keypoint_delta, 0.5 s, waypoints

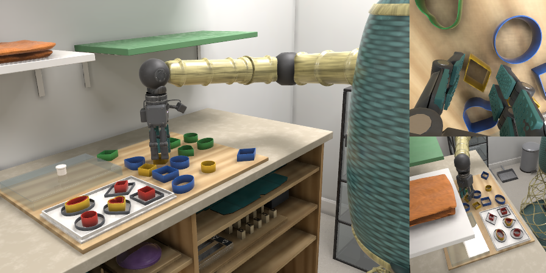R -150 417 1159, 0 100 0, -1 0 -100, 46. Camera 469, -1 31 95, 100 4 0

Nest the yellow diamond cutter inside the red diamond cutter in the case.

R499510500
